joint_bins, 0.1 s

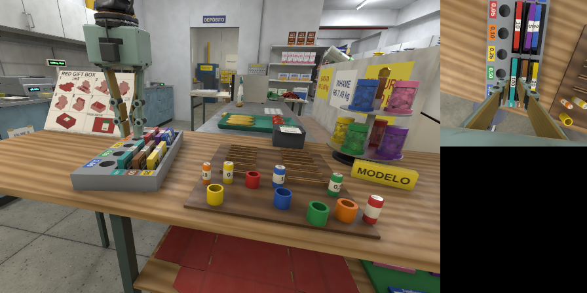R joints 14 28 120 4 30 154, 659 -140 126, 4 2 -100, 16 -99 -2, 23. Torso joints 149. Camera 189 -479 275, 92 17 -34, 20 -98 4

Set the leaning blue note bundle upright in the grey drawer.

130 126 131 144 121 123 85 128
